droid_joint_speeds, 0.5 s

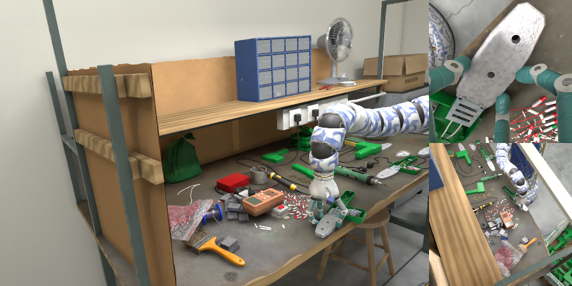R joints -67 10 32 19 59 -37 80, 637 171 18, -2 0 -100, 89 -46 -2, 48, tips 0 -45 147, 21 16 144, -20 15 144. Torso joints 558. Camera 796 1071 555, 19 -94 -27, -98 -17 -9

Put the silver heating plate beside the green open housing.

[0.07, 0.01, -0.05, 0.02, -0.08, -0.01, 0.00, 0.77, 0.000, 0.000, 0.000, 0.000, 0.000, 0.000, 0.000, 0.000, 0.000, 0.000]
